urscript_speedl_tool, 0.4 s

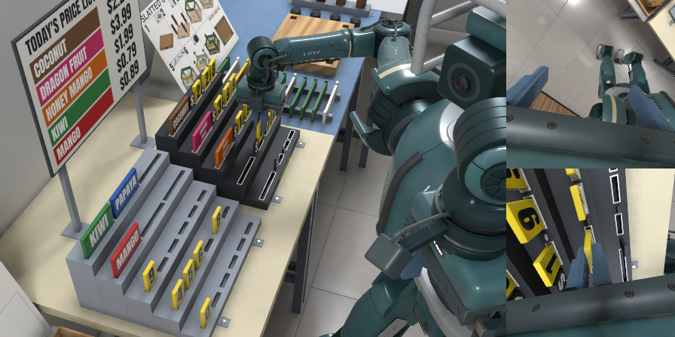R 29 908 1171, 0 100 0, 95 0 -32, 7. L 182 482 327, 0 100 0, -21 0 98, 110. Base. Camera 1025, 1 67 74, 100 -1 0

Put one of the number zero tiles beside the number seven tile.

speedl(in_tool([-0.001, 0.000, 0.040, 0.00, 0.00, 0.00]), a=5) # right
rq_move(255) # right
speedl(in_tool([0.000, 0.000, 0.000, 0.00, 0.00, 0.00]), a=5) # left
rq_move(0) # left
set_base([0.000, 0.000, 0.000])
